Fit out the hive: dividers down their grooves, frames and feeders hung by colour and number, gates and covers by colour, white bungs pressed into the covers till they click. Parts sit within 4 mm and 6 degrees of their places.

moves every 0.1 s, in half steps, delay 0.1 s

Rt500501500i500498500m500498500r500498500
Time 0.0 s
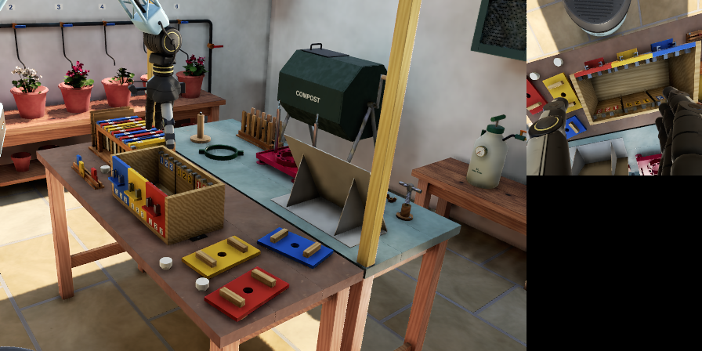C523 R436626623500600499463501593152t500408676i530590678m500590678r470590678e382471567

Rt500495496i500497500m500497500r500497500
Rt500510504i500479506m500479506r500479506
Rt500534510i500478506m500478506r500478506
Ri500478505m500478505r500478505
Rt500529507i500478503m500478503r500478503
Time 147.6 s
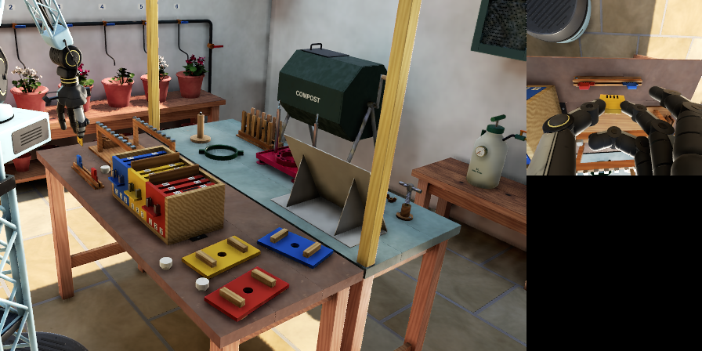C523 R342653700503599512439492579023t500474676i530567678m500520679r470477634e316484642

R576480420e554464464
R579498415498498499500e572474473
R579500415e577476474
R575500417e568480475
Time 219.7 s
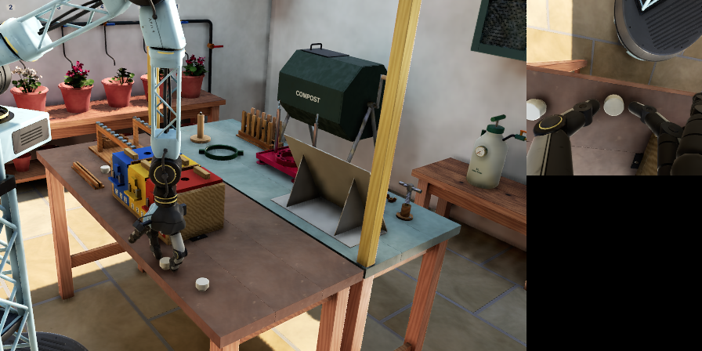C523 R448697558499600501428498570049t500463676i530625657m500535678r470625657e440513555

hold
Rt500501500m500499500
Rt500505500m500495500
Rt500508500m500492500
Rt500501500m500498500
Rt500504499i500498502m500494499r500498502
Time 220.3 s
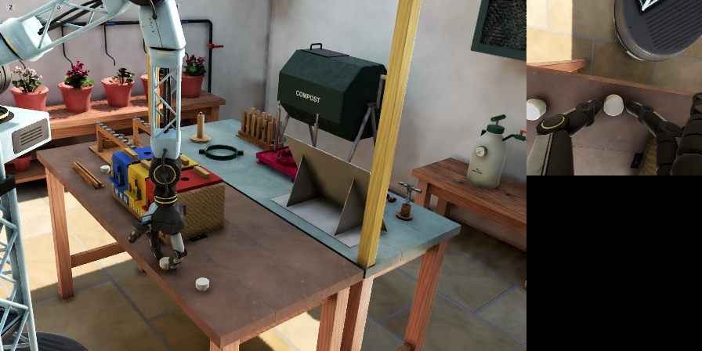C523 R448697558499600501428498570038t500468676i530625657m500530678r470625657e440513555

Rt500501500i500499500m500499500r500500501
Rt500504500i500500499m500496500
Rt500504501i500501499m500497501
Rt500504500
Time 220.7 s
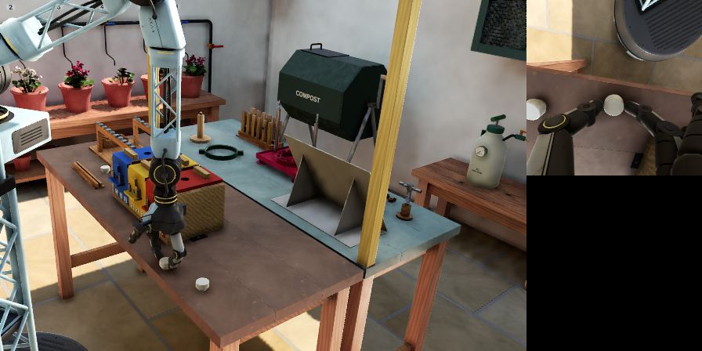C523 R448697558499600501428498570034t500470676i530623657m500527678r470624657e440513555

Rt500504499i500498502m500492498r500499500
Rt500510497i500493506m500484494r500496503
Rt500514495i500493506m500478491r500493506
Ri500492506r500493505
R500492500t500516495i500492506m500478492r500495504
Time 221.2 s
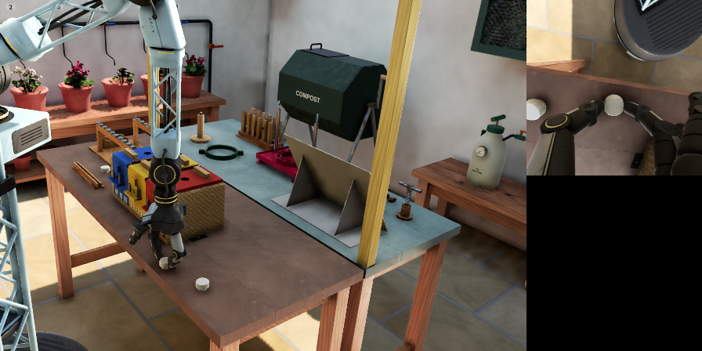C523 R448697558499600501428498570030t500472676i530621660m500525677r470617663e440513555

R500482500t500515495i500492506r500495503
R500462500i500492505r500494504
R500442500i500492505m500477492
R500414500i500492505r500494504
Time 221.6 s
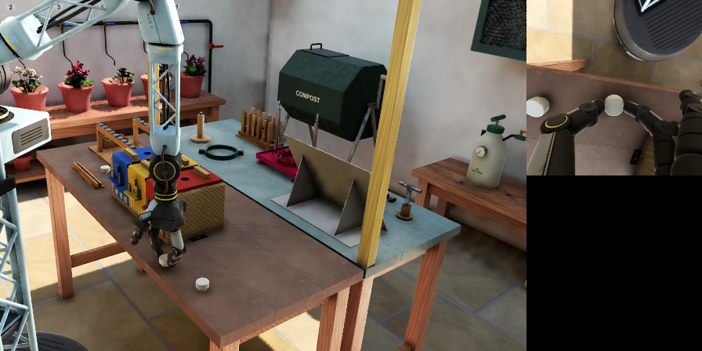C523 R448693558499600501428498570029t500472675i530610668m500525677r470609669e438509555

R500394500i500492505
R501382498i500492504e416400500
R500380500499500502500e409404502
R502382504i500496502r500501499e404410499
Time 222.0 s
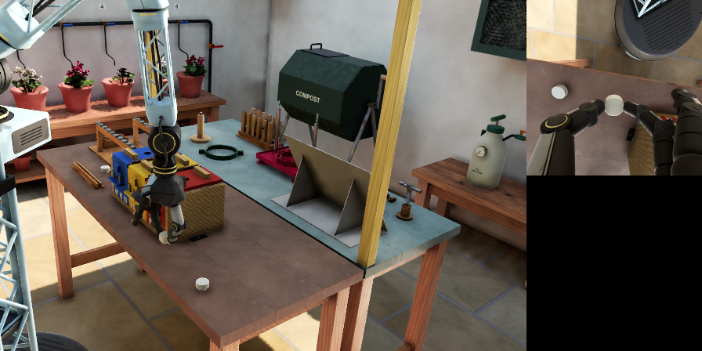C523 R448673557499600501428499570029t500472675i530600674m500525677r470604673e424491554

R503386510i500496502r500501499e405420502
R503406538500502500500
R505432575500504500500r500498501
R508466603500506503500
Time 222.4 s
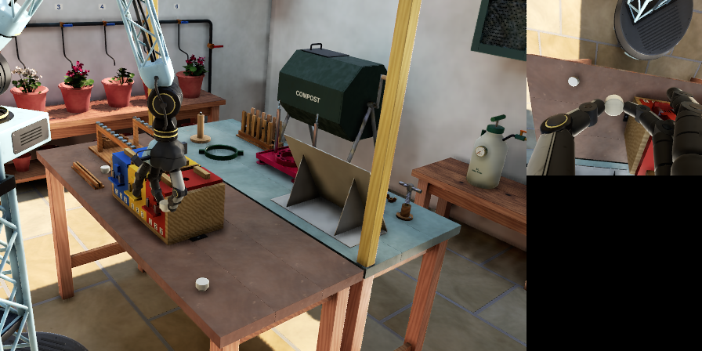C523 R448652559499600501428499570029t500472675i530596676m500525677r470604672e405474556

R510488614500508503500r500496502
R507500617500508500500
R507500620501506498500
R506500619500506500500r500497501
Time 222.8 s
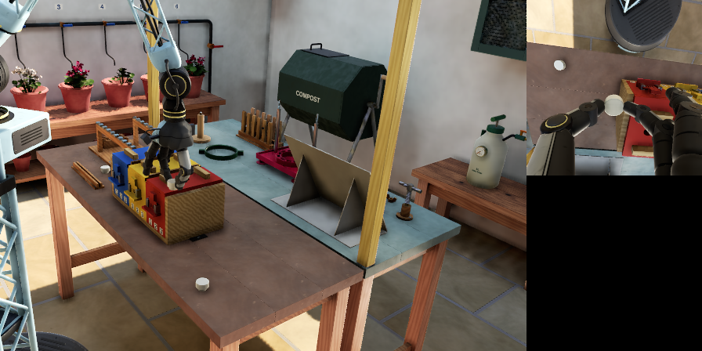C523 R450645580498600501432498573029t500472675i530594677m500525677r470601674e402473570

R507500617502506501500
R508502613503506500500
R505508601501506498500r500497501
R503524571
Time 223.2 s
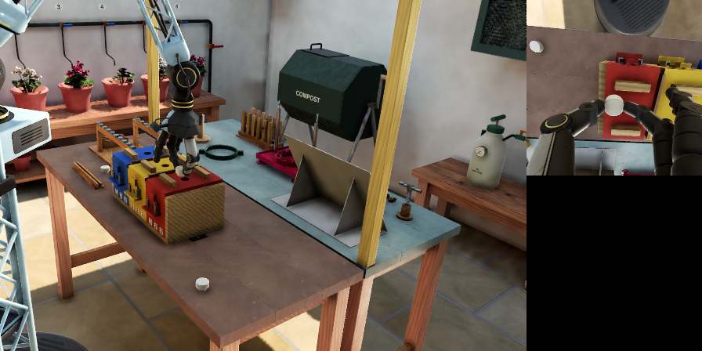C523 R452645605499600501435498576029t500472675i530594677m500524677r470598675e402475584

R501538541500502500500
R502530514
R502512501
hold
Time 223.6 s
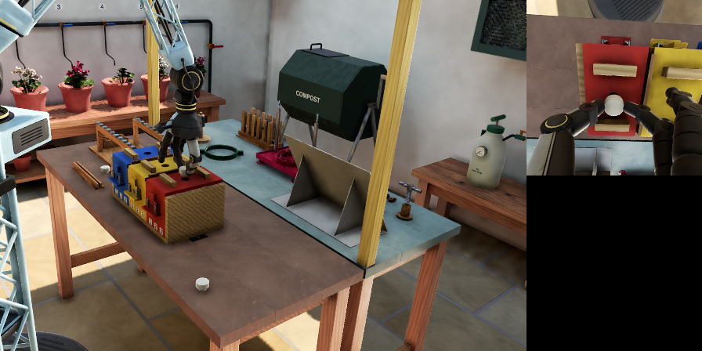C523 R453651618499600500437499578029t500472675i530594677m500524677r470595676e405480593

hold
hold
R500504500
R498508499
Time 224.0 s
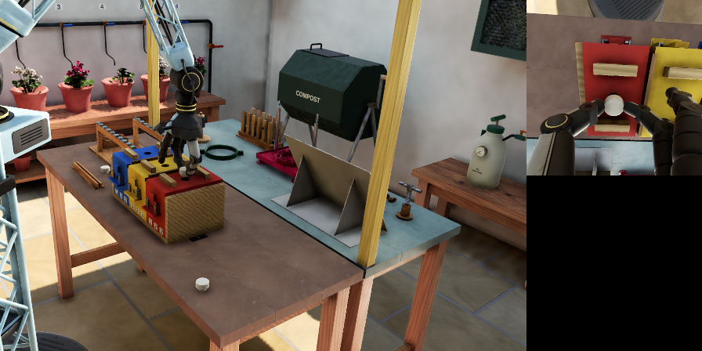C523 R453651618499600501437499578029t500472675i530594677m500524677r470595676e405480592

R501512498503500500500
R501512498
R500512497
R497512500
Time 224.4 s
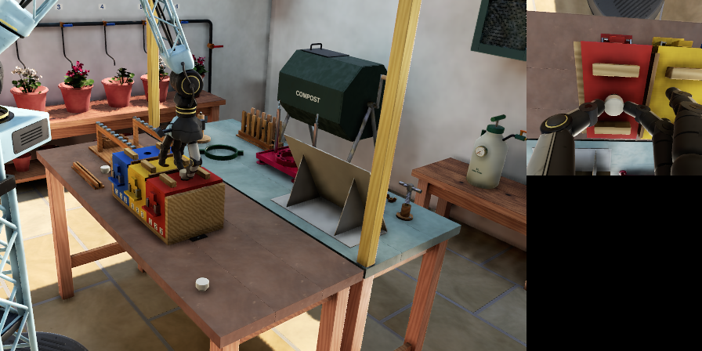C523 R453653617499600502437498578029t500472675i530594677m500524677r470595676e407482592

R499512502
R500510500
hold
hold
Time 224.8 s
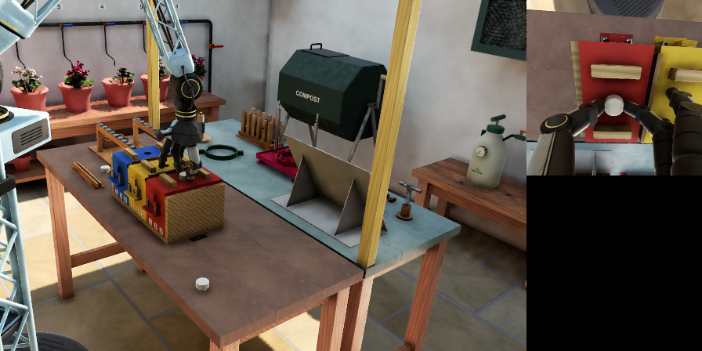C523 R453656617499600502437498578029t500472675i530594677m500525677r470595676e409483592

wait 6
Rt500511496m500483494
Rt500504499m500494498
Rt500499500m500500501
Rm500501500
Rt500499500
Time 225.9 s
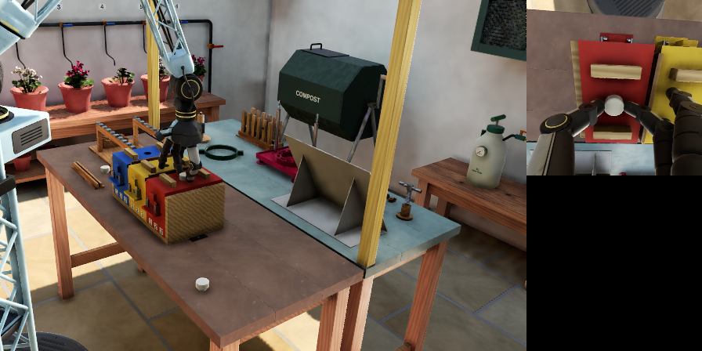C523 R453656617499600502437498578031t500472675i530594677m500526678r470595676e409483592

Rt500499500m500500499
Rt500497500m500502500
Rt500493500i500510495m500506500r500510495
Rt500492500i500517491m500506500r500519489
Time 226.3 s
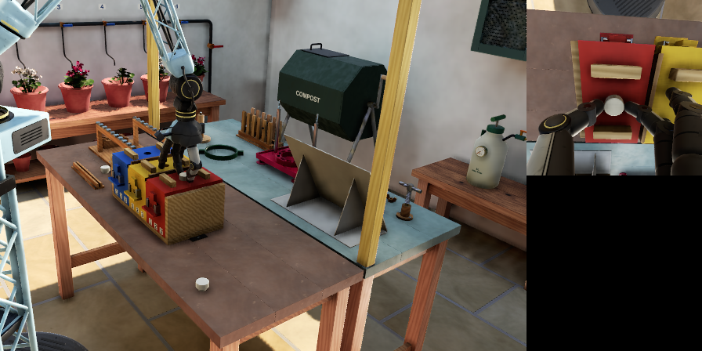C523 R453656617499600502437498578034t500470676i530594677m500528678r470595676e409483592

Rt500494500i500519489r500520488
Rt500497500i500516489r500518488
Rt500500501i500513490r500511492
R500498500t500501500i500510492r500507494
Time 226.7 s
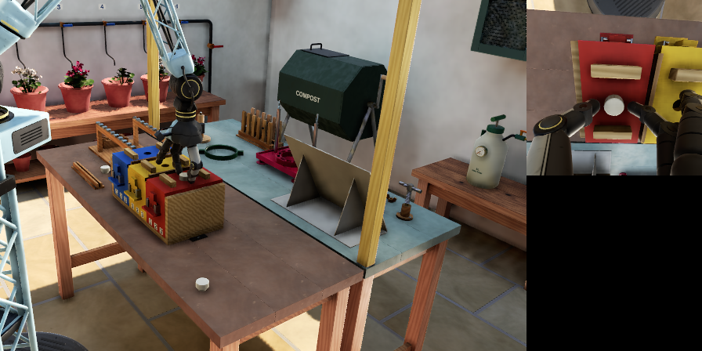C523 R453656617499600502437498578047t500463676i530614666m500533678r470617664e409483592

R500486500r500504496
R499474502i500503497
R495468506
R489474514498500499500i500501499
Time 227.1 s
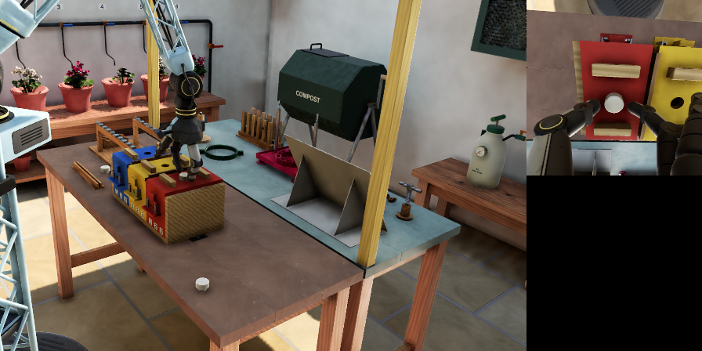C523 R453654618499600502437498578047t500464676i530623658m500533678r470623658e407481591

R480486525
R473496532496500499500
R477504530
R481508524
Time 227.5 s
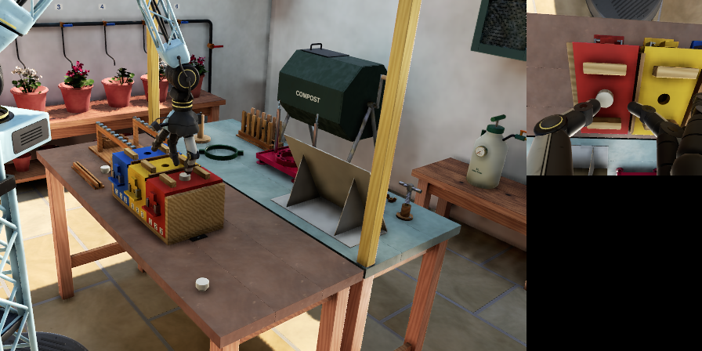C523 R449650622500600501437499578046t500464676i530625657m500533678r470624657e402479595

R490506513
R496502505
hold
hold
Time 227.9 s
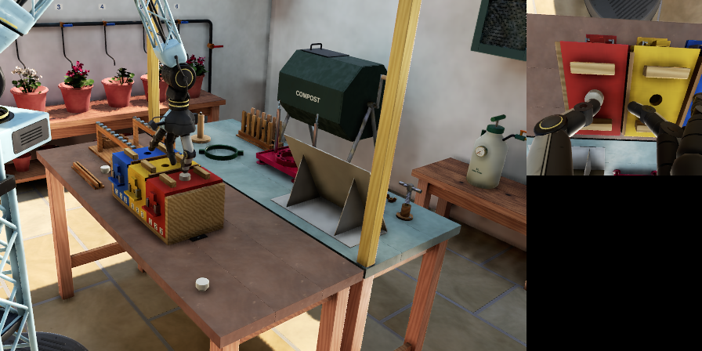C523 R447651625500600500437500578046t500464676i530625657m500533678r470624657e401479598

R500508500
R500516500
R500518500
R500518500
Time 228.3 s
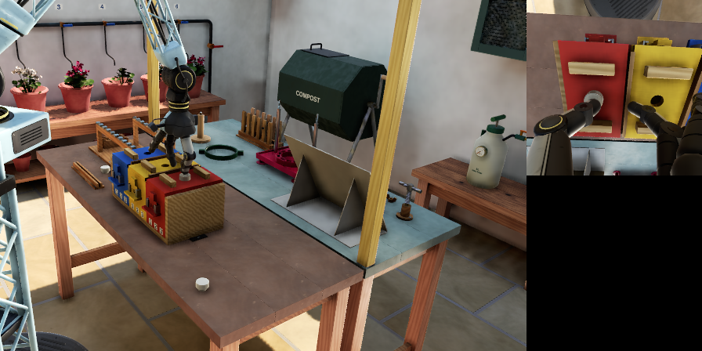C523 R447652625500600500437500578046t500465675i530625657m500533678r470624657e402480599

R498522499500500500500
R497526500
R497526500t500498502
Rt500497503
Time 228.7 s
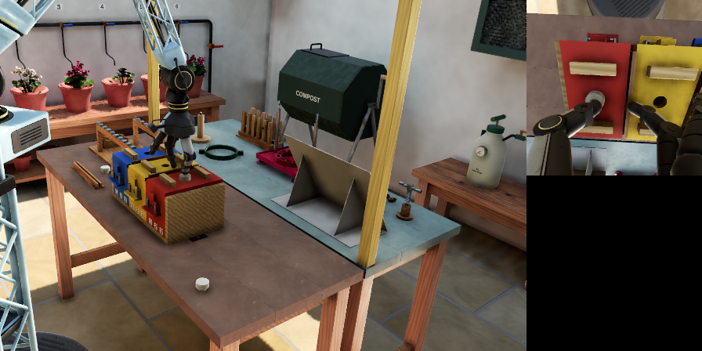C523 R447653625502600498438503578044t500466674i530625657m500533678r470624657e401481602

hold
Rt500496504
R497520500t500494504m500501500
R498500499
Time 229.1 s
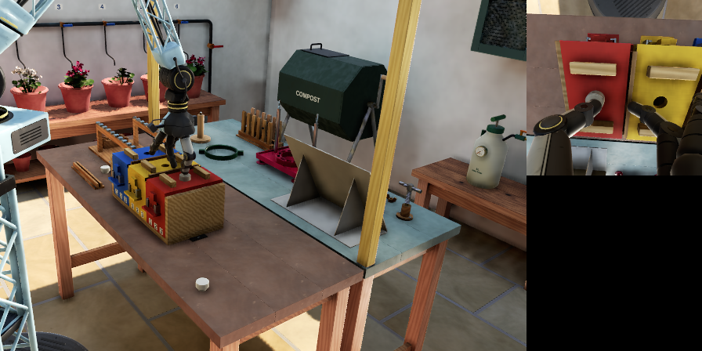C523 R447653625503600497438504578044t500466674i530625657m500533678r470624657e400481603

R501480493t500494503
R512468466t500494502
R520464439t500500499
R530478417t500502498
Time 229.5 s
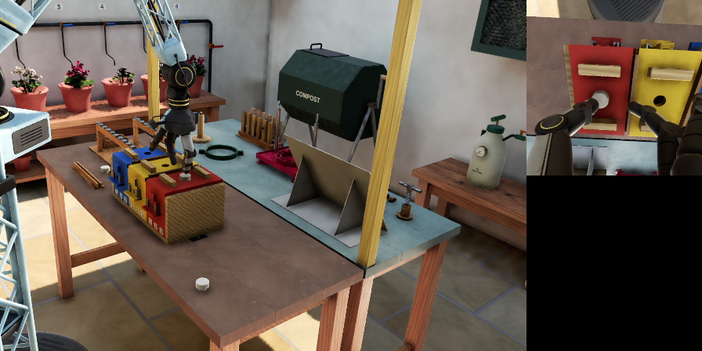C523 R448649621501600499437502578051t500460678i530625657m500534678r470624657e400478597

R534494402
R537500394
R537500392502500501500
R537498394e522502436
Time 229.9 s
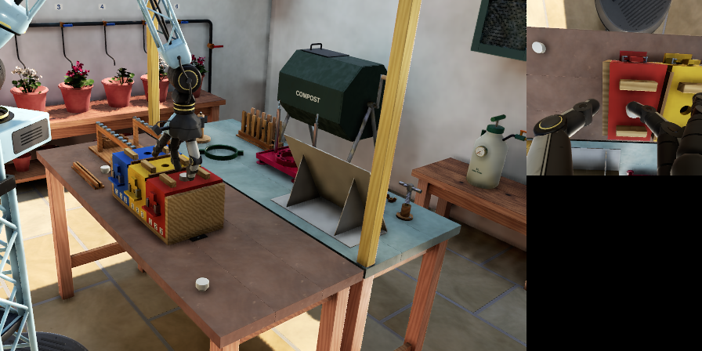C523 R455647601500600500437500578048t500463676i530625657m500534678r470624657e403476583

R537500394
R537500394
R535500393
R535500393
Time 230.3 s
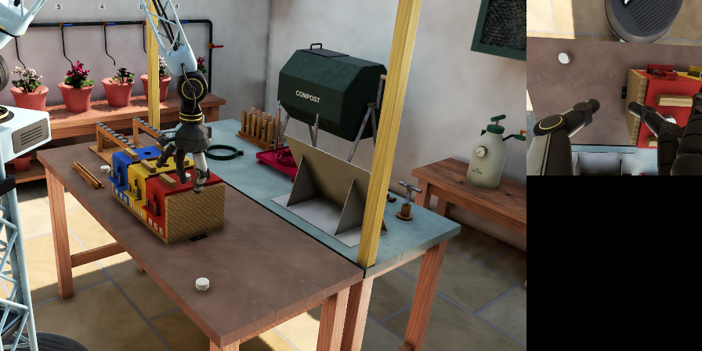C523 R462647579500600501437499578048t500463676i530625657m500534678r470624657e407477569

R537500394
R537500394500500500500
R537502394
R537506394
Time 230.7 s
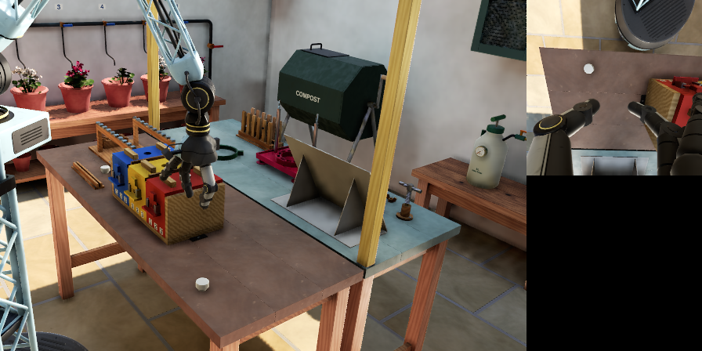C523 R468647559499600501437499578048t500463676i530625657m500534678r470624657e410478554

R535518400500500500500
R526548419e540542458
R519578444e555558472
R511600473
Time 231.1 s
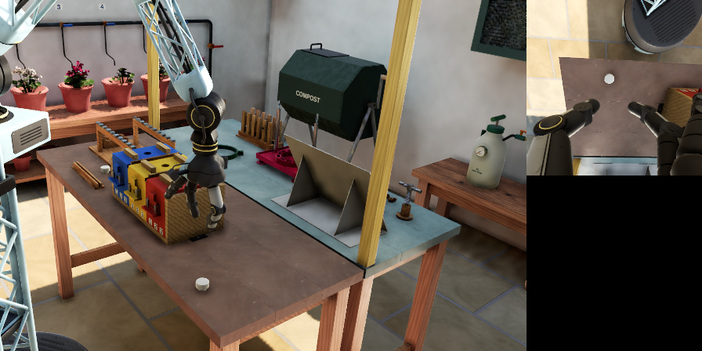C523 R475651539499600502437498578048t500463676i530625657m500534678r470624657e415484542

R502608491
R498612499
R498608503
R498590503
